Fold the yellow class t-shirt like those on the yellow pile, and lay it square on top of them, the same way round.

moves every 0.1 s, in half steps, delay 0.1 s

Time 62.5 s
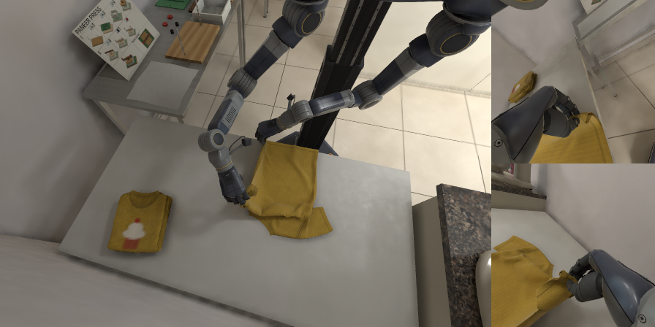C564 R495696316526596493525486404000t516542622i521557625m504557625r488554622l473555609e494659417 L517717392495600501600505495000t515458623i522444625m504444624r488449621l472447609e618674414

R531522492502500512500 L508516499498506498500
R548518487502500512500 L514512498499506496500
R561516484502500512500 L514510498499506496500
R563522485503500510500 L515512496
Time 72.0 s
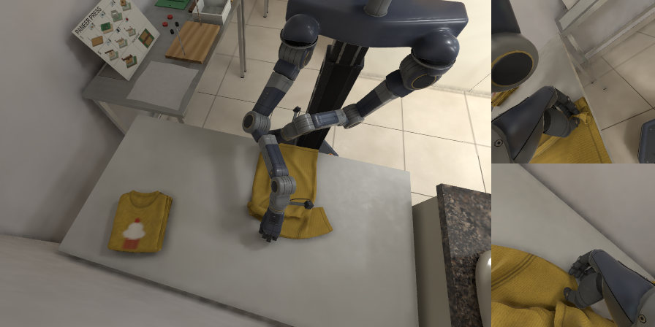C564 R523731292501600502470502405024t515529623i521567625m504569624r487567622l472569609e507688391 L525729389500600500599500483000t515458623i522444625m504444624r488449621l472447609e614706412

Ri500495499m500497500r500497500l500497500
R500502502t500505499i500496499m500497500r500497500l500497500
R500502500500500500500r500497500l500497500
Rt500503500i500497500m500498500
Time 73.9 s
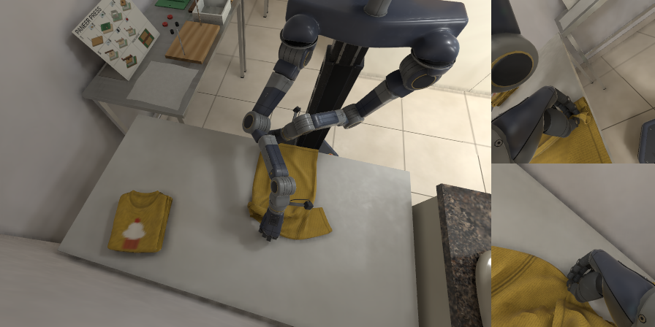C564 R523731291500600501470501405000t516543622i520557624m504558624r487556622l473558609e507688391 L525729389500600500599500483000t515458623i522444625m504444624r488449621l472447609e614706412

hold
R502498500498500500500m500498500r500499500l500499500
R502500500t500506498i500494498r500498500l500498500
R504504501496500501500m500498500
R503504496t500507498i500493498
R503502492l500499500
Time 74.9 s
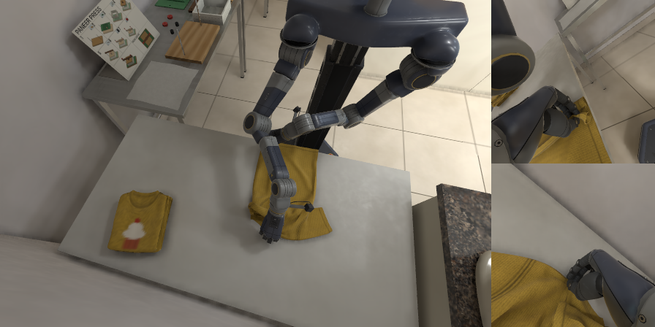C564 R523731287500600498470498405000t516544622i521556625m504555624r487553622l472555609e508687389 L525729389500600500599500483000t515458623i522444625m504444624r488449621l472447609e614706412

R505502479
R505502479m500499500l500499500
R504502488
hold
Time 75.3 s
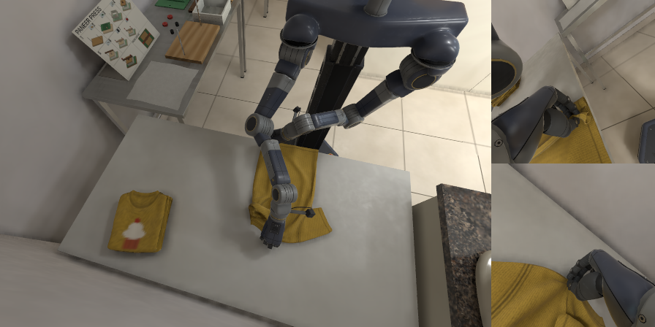C564 R523731283500600498470498405000t515543622i521556625m504555624r487551622l472554609e510684385 L525729389500600500599500483000t515458623i522444625m504444624r488449621l472447609e614706412

R502502500
hold
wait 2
R500502498502500500500
R501500496504500499500t501504498i500495498m500501500r500502500l500502500
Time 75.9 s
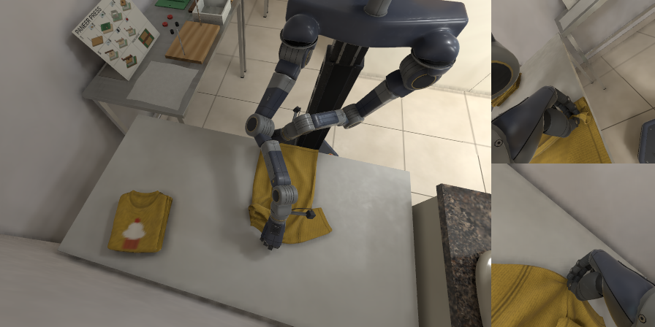C564 R523731282499600499470499405000t515543622i521556625m504554624r487551622l472553609e510684384 L525729389500600500599500483000t515458623i522444625m504444624r488449621l472447609e614706412

R501500496t500495501i500501500m500504501r500507500l500506500
R501502496t500490502i500504500m500506501r500509500l500507500
R501500496t500486502i500509500m500509501r500509500l500509500
R501502496t500488502i500505500m500507501
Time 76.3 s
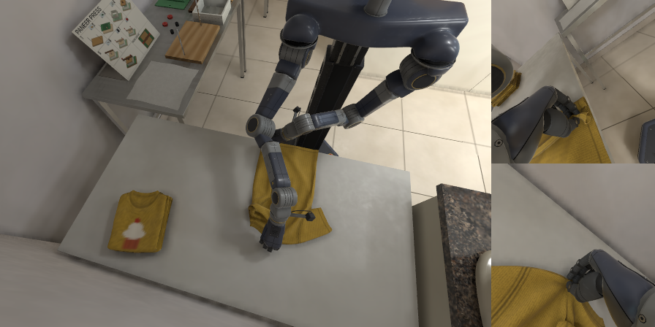C564 R523731281500600500470500405005t515539623i521558625m504558624r487559621l472559609e511683382 L525729389500600500599500483000t515458623i522444625m504444624r488449621l472447609e614706412

R501502496t500485501i500506500m500509501r500507500l500508500
R500502498t500487501m500504500
R502498500t500489501m500502500
R502494502
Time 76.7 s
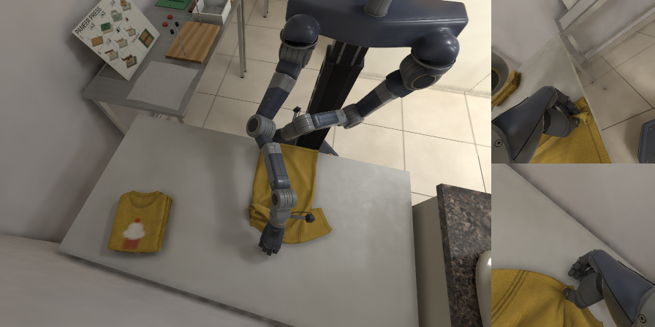C564 R523731280500600500470500405028t515523624i521566625m504567625r487567621l472569609e511682381 L525729389500600500599500483000t515458623i522444625m504444624r488449621l472447609e614706412

R502482502
R500470502t501500500
R489462507498500502500t500505500
R478456513496500501500t500506499e474494512
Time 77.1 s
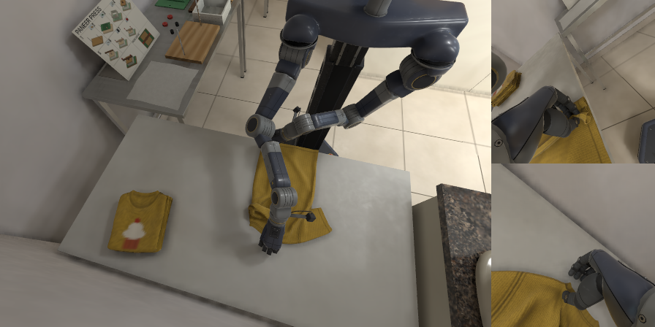C564 R522727280500600500470500405031t515521625i521566625m504567625r487567621l472569609e511681381 L525729389500600500599500483000t515458623i522444625m504444624r488449621l472447609e614706412

R471454520494500501500t500505499
R466454525493500503500t500503500
R461462531493500503500
R459468535494498501500
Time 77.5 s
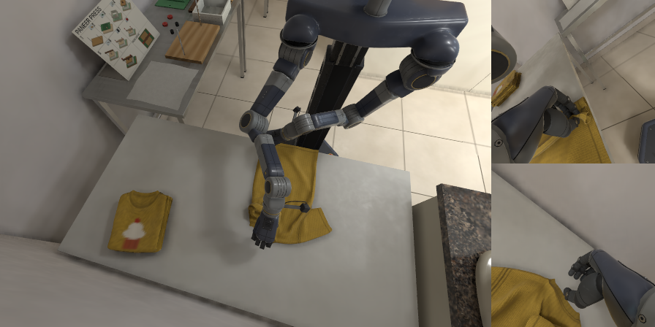C564 R515717284498600495470495405025t515527624i521566625m504567625r487567621l472569609e504682386 L525729389500600500599500483000t515458623i522444625m504444624r488449621l472447609e614706412

R460476539496496501500
R462482541496494501500
R464490539498494502500
R471494536498494502500e481508536
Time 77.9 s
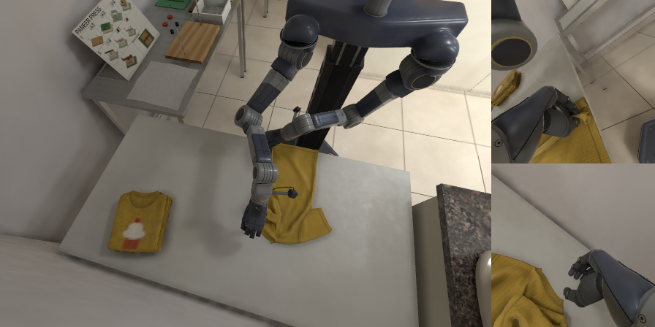C564 R504712293497600491474490404024t515527625i521566625m504567625r487567621l472569609e498686397 L525729389500600500599500483000t515458623i522444625m504444624r488449621l472447609e614706412

R485496522
hold
R504498501
hold
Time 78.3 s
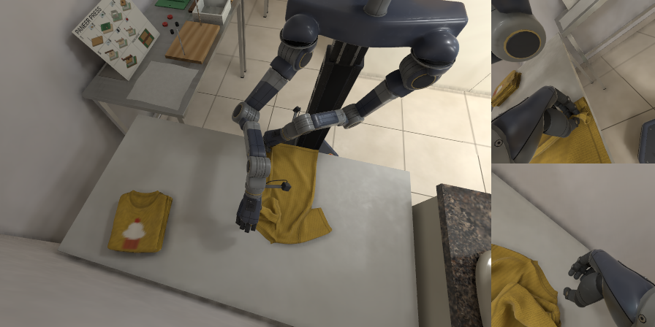C564 R502712296497599490475490404024t515527625i521566625m504567625r487567621l472569609e496687400 L525729389500600500599500483000t515458623i522444625m504444624r488449621l472447609e615706412

hold
R502498502
hold
R504506503t500505500i500497500m500495500r500495500l500494500
R505520505504500501500
R505532505506500499500t500505500i500496500m500495500r500495500l500494500
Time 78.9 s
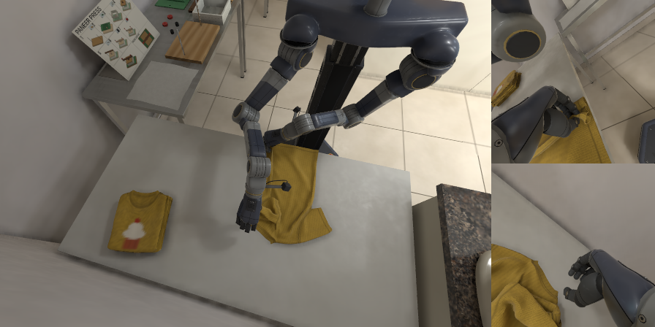C564 R502713296497600491475490404020t515529625i521565625m504564625r487565622l472565609e497687401 L525729389500600500599500483000t515458623i522444625m504444624r488449621l472447609e615706412

R507540505507500497500t500505500i500496500m500495500r500495500l500495500
R505542507506500499500t500505500i500496500m500495500r500495500
R503542507506500499500t500504500i500496500m500496500
R503540505504500499500i500496500
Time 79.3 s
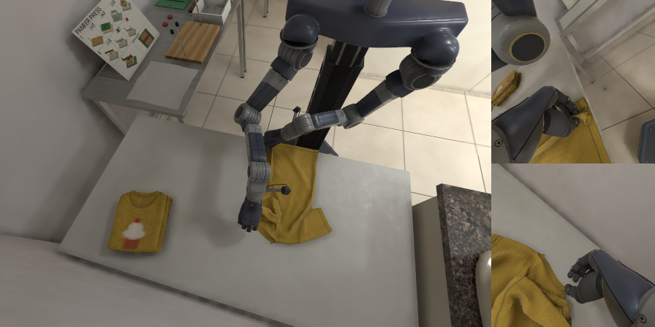C564 R503721297499600495475495403010t515535625i521560625m504559625r487559622l472560609e498689401 L525729389500600500599500483000t515458623i522444625m504444624r488449621l472447609e615706412

R502536502504500499500t500504499i500499500
R502528500t500501500i500498500
R502518500
R502512502
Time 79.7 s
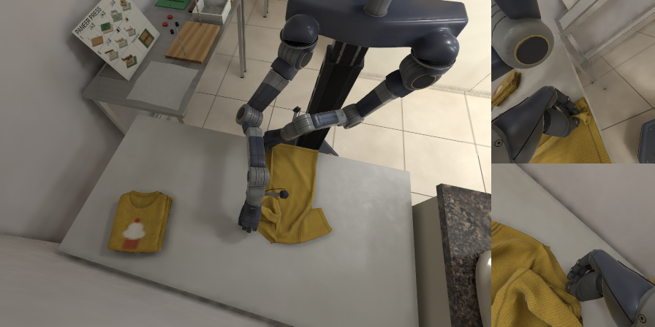C564 R503730298500600499475499403003t515539624i521557625m504557625r487557622l472559609e500690401 L525729389500600500599500483000t515458623i522444625m504444624r488449621l472447609e615706412

R502508502
R502506500
R500506498t499499500
R497506493
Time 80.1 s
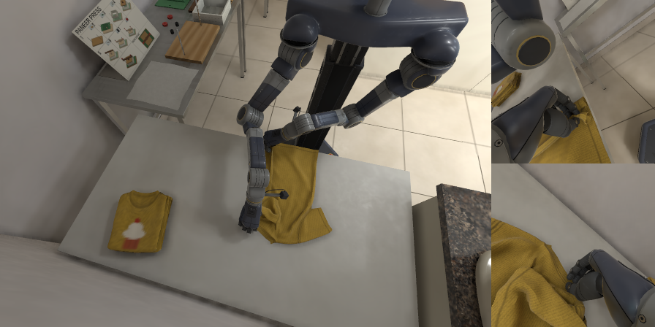C564 R503731298500600498475498403003t515538624i521556625m504557625r487557622l472559609e501691401 L525729390500600500599500483000t515458623i522444625m504444624r488449621l472447609e615706412

R495506489
R494506487t500499500
R492506483
R491506480
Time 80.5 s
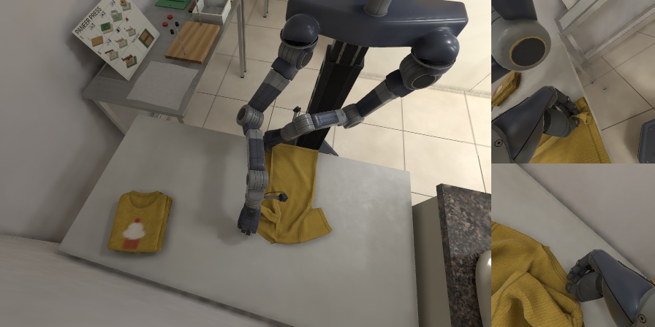C564 R502731295500600499475499403004t515537624i521556625m504556625r487557622l472559609e501689398 L525729389500600500599500483000t515458623i522444625m504444624r488449621l472447609e614706412

R491506480
R491506480e497484481
R491506479
R489506478
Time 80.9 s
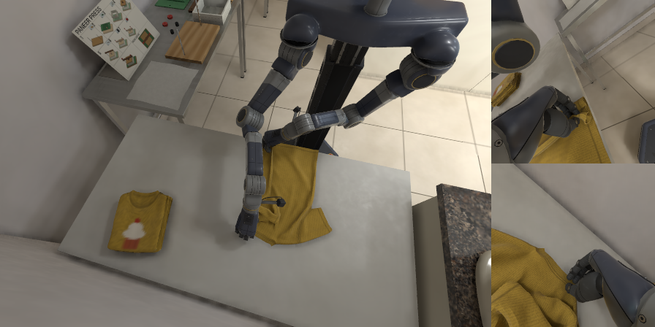C564 R500731291500600499476499403005t515537624i521556625m504556625r487557622l472559609e500686395 L525729389500600500599500483000t515458623i522444625m504444624r488449621l472447609e614706412

R491506480t500501500
R494506487
R499506496
R500506500
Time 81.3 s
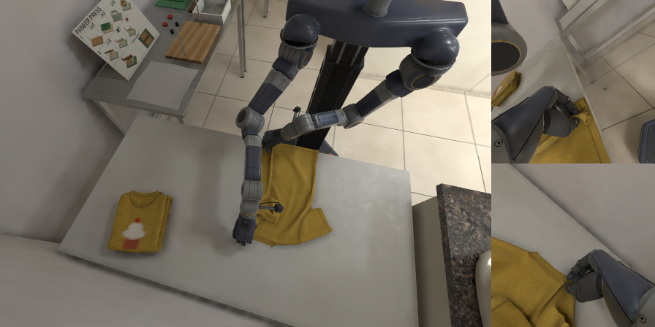C564 R498731286500600499476499403004t515537624i521556625m504556625r487557622l472559609e501683390 L525729389500600500599500483000t515458623i522444625m504444624r488449621l472447609e614706412

hold
hold
Rt500501500
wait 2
R498506498
R497506492
R497506490
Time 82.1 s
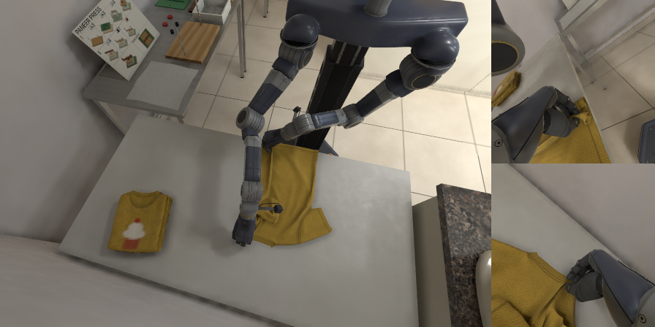C564 R497731285500600499475499403004t515537624i521556625m504556625r487557622l472559609e501682390 L525729390500600500599500483000t515458623i522444625m504444624r488449621l472447609e614706412

R499506490
R499506492
R499506492t501501500
R501500496
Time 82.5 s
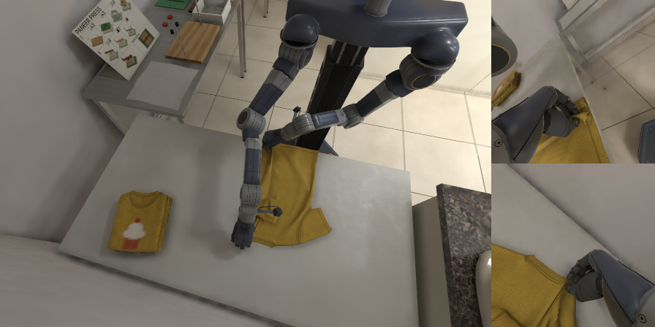C564 R497731283500600499475499403004t515537624i521556625m504556625r487557622l472559609e502681387 L525729389500600500599500483000t515458623i522444625m504444624r488449621l472447609e614706412

R502494500
R502480502
R501466504t501496500i500505500m500504500r500504500l501504500
R496458516t500487500i500513500m500513500r500510500l500510500
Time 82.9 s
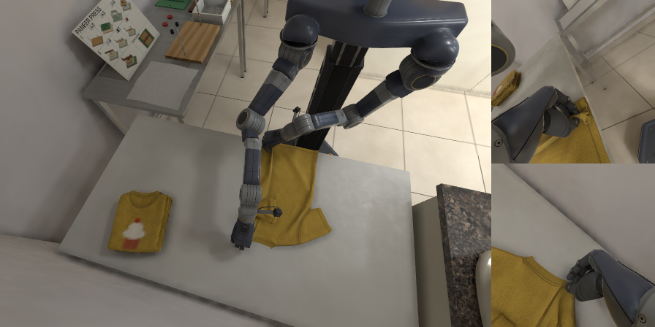C564 R496728282500600499475499403003t515538624i521556625m504557625r487557622l472559609e501680387 L525729389500600500599500483000t515458623i522444625m504444624r488449621l472447609e614706412

R490458529498500502500r500510500l500511500
R485458536t499491500r500508500l500508500
R484456540e476500529
R485456536500500500500e476498527
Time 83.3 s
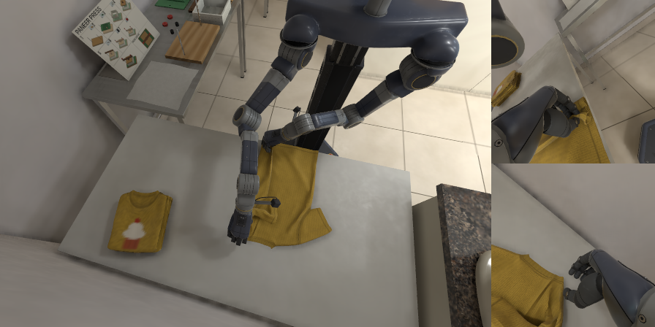C564 R493719289499600497475497403029t515525624i521568625m504569625r487569622l472571610e498681392 L525729389500600500599500483000t515458623i522444625m504444624r488449621l472447609e614706412

R488464531e483500522
R495478520500500500500e490500511
L502498500
hold
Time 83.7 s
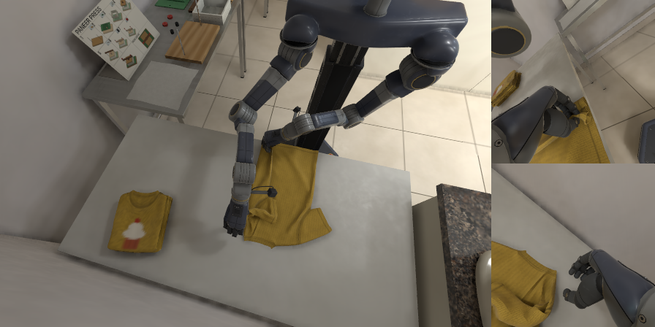C564 R491713294499600497475497403030t515524624i521569625m504569625r487570622l472572610e494681397 L525729389500600500599500483000t515458623i522444625m504444624r488449621l472447609e614706412

hold
hold
hold
R506498517
R512498532502500500500
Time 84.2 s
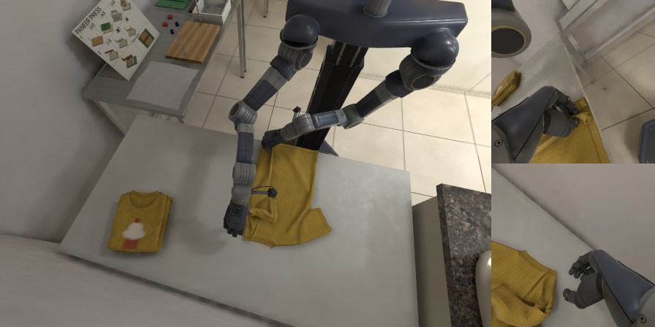C564 R491713294499600497475497403030t515524624i521569625m504569625r487570622l472572610e494681397 L525729389500600500599500483000t515458623i522444625m504444624r488449621l472447609e614706412

R516498541
R516498545504500499500
R514500542
R513500536
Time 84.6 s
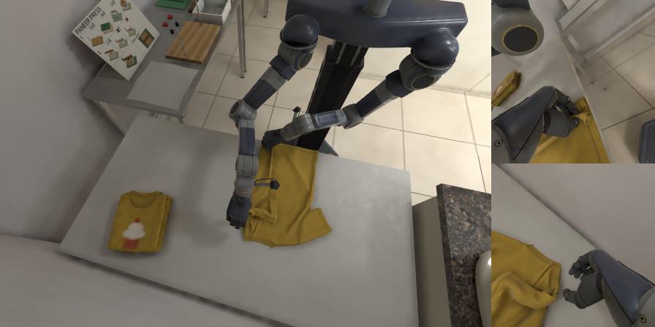C564 R494713303499600499475499403030t515524624i521569625m504569625r487570622l472572610e493686404 L525729389500600500599500483000t515458623i522444625m504444624r488449621l472447609e614706412

R509498521502500500500
R505498507
hold
hold
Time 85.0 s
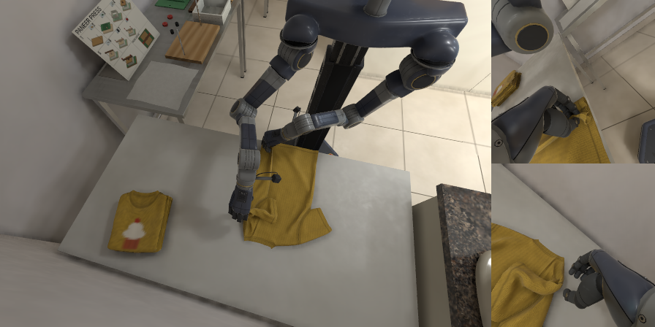C564 R495713307499600500475500403030t515524624i521569625m504569625r487570622l472572610e494688406 L525729389500600500599500483000t515458623i522444625m504444624r488449621l472447609e614706412

hold
hold
R514500516t500510500i500493500m500492500r500492500l500492500
R526506532t500512500i500489500m500488500r500488500l500488500
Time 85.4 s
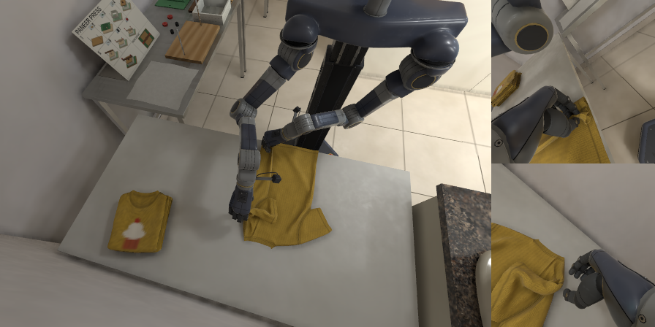C564 R495713307499600500475500403029t515525624i521569625m504569625r487569622l472571610e494688406 L525729389500600500599500483000t515458623i522444625m504444624r488449621l472447609e614706412

R531514539t500503500i500498500m500499500r500494500l500495500e510520530
R533520539t501507498i500497499m500499499r500495500l500496499
R527526534t500501500i500499500m500499500
R522532527t501506499i500496500m500495500
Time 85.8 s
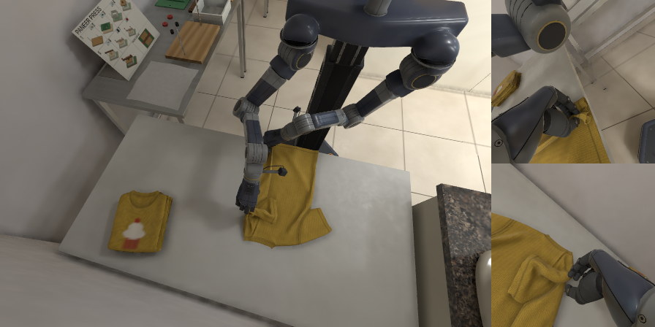C564 R502717315499600500475500403012t515535624i521561625m504563625r487559622l472562609e496692412 L525729389500600500599500483000t515458623i522444625m504444624r488449621l472447609e615706412

R515534520t501509497i500494499m500495499
R510536516t500500501i500498500m500497500
R505526505t500499500m499500500
R503516494t500504499i500498500m500499500
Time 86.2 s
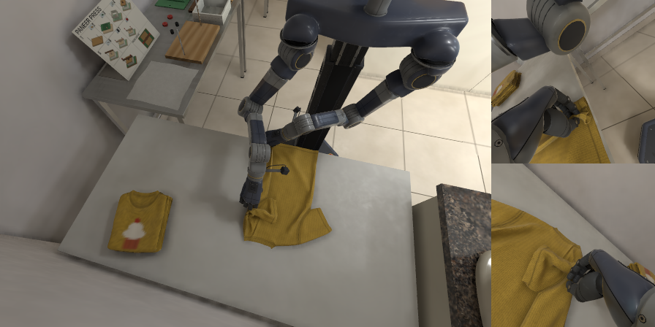C564 R505725319500600500475500403003t516539624i521557625m504557625r487558622l472560609e501698418 L525729389500600500599500483000t515458623i522444625m504444624r488449621l472447609e615706412

R501508482t499498500i500500501m500500501
R498502473t499497501
R499500465i500501500
R499500462t500498501
